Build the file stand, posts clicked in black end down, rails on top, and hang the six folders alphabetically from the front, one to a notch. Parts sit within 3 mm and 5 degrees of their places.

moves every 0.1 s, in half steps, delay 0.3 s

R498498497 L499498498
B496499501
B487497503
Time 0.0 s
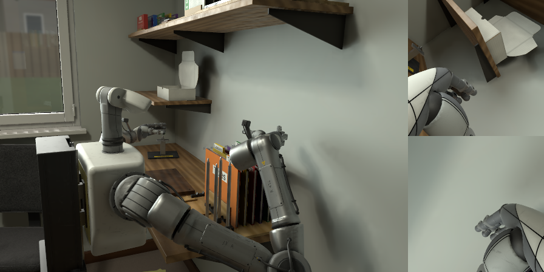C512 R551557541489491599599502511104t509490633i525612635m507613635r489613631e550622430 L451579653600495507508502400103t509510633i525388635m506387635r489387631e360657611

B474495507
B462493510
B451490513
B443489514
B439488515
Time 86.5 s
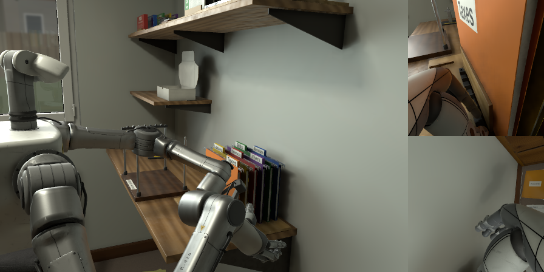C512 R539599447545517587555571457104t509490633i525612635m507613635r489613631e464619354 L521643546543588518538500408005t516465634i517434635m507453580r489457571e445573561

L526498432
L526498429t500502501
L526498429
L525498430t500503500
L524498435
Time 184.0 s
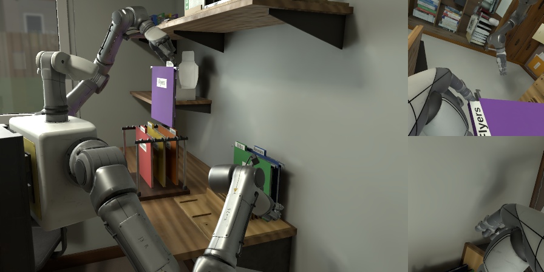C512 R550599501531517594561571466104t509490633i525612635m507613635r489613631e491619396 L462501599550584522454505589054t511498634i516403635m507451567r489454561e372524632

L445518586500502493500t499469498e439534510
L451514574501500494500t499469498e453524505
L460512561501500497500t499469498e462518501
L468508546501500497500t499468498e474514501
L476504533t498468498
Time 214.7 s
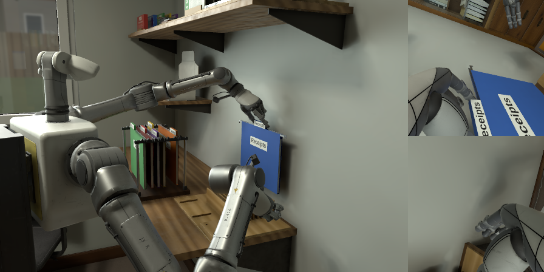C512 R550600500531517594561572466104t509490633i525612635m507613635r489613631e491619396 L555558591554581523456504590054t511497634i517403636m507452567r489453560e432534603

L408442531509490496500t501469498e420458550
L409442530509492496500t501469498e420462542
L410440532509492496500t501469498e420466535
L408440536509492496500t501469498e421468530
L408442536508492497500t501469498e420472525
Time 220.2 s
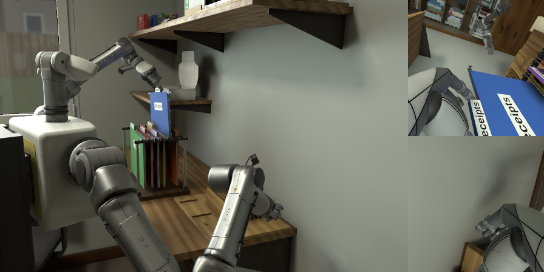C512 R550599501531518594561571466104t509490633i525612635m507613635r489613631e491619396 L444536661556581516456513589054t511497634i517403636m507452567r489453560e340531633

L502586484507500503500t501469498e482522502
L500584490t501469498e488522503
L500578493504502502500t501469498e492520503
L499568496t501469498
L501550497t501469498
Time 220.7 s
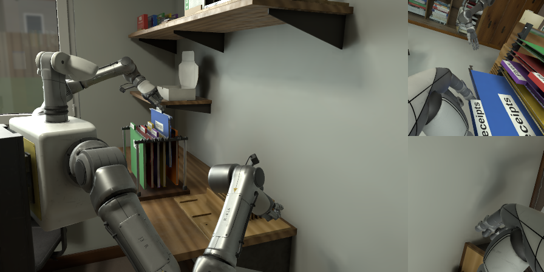C512 R550599501531517594561571466104t509490633i525612635m507613635r489613631e491619396 L446560657554581522455506589054t511497634i517403636m507452567r489453560e334537633

L504534499t501469498
L504522499499500498500t501469498
L503516501t501469498
L500510500t501469498
Lt501469498
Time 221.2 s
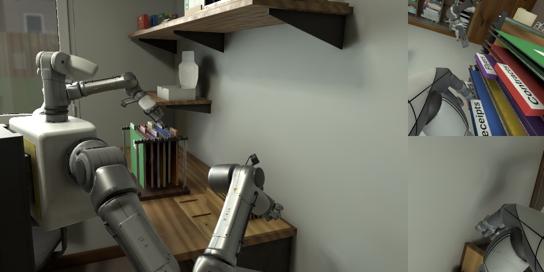C512 R550599501531518593561571466104t509490633i525612635m507613635r489613631e491619396 L447576657554582522456504590054t511497634i517403636m507452567r489453560e333541634

L498498497t501469498
Lt501469498
Lt501469498
Lt501469498
Lt500484500i500515500
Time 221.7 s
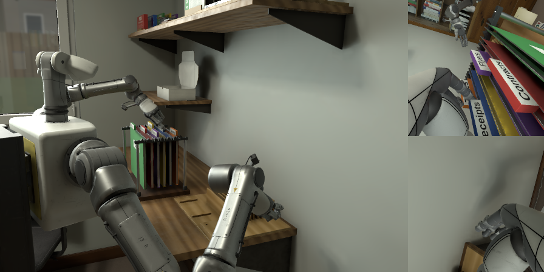C512 R550599501531518593561571466104t509490633i525612635m507613635r489613631e491619396 L448578657554581522456505590054t511497634i517403636m507452567r489453560e333542635

Lt500501500i500501500
L498496497i500499500
hold
Lt500499500i500499500
Lt500501500
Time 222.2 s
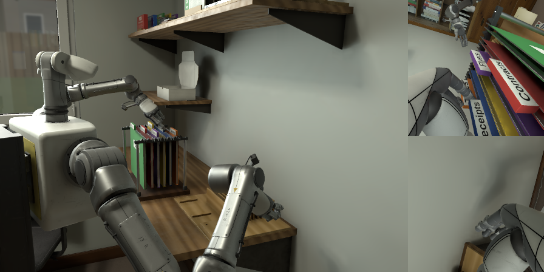C512 R550599501531518593561571466104t509490633i525612635m507613635r489613631e491619396 L448578657554581522456505590056t510499634i517402636m507452567r489453560e333542635

L498486497t499504500i500495500m500500501
L497464495t499509500i500490499m500501506r500502505
L486446483t501496500i499503500m499501513r500503511
L471434461t502489500i499511500
L457434440t502490500e457466476
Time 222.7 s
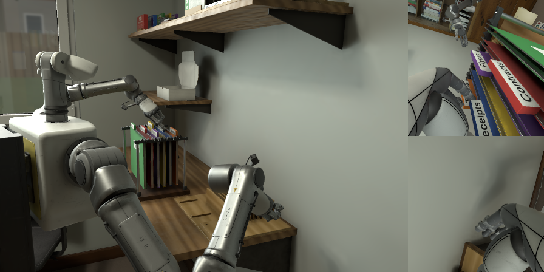C512 R550599501531518593561571466104t509490633i525612635m507613635r489613631e491619396 L448576657554581522456505590062t510503634i517397636m507452568r489453561e333541634

L448438427t501494499i500509499e445466469
L446444421i500503500e444472468
L445448423t501496500i500504500
L448450427t501495500
L451456432t500494500i500506500m500500499
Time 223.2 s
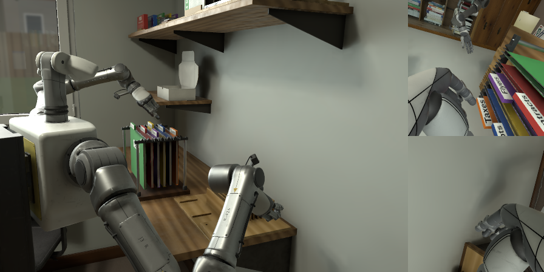C512 R549599501531517594561571466104t509490633i525612635m507613635r489613631e491619396 L438560644554581523456505590047t511494634i516408635m506453580r489456571e321533627

L461464442t501483499i502517498m501500497r500500497
L471472457t500499500i500499500m501500500r500501500
L482484474i500494500m500500501r500500501
hold
hold
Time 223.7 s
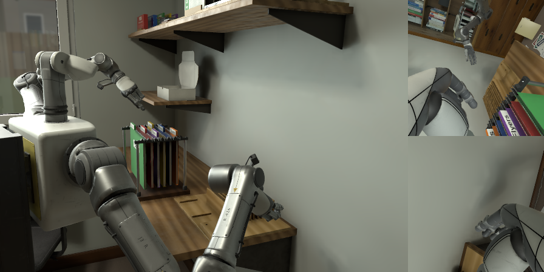C512 R549599501531517594561571466104t509490633i525612635m507613635r489613631e491619396 L426549626554581523456505589028t513481634i517420635m507453579r489456570e309529619

hold
L497498499
hold
hold
hold
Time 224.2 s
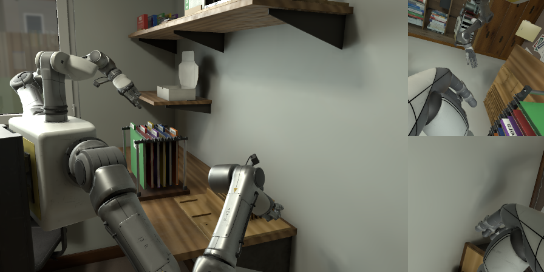C512 R550599501531518593561571466104t509490633i525612635m507613635r489613631e491619396 L425548625554581522456505590040t512488634i516410635m506453580r489456572e308529618

hold
hold
hold
L498498497
hold
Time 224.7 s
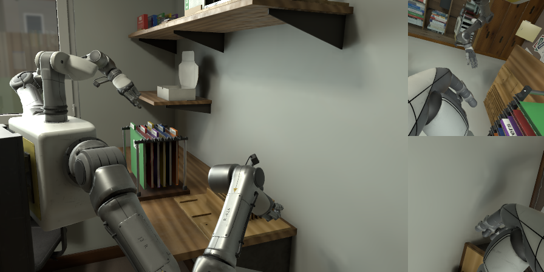C512 R550599501531518593561571466104t509490633i525612635m507613635r489613631e491619396 L425547625554581522456505590040t512488634i516410635m506453580r489456572e308529618

hold
hold
hold
hold
hold
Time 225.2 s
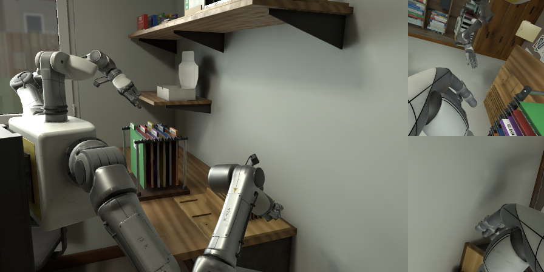C512 R550599501531517593561571466104t509490633i525612635m507613635r489613631e491619396 L425547624554581522456505590040t512488634i516410635m506453580r489456572e308528618

done
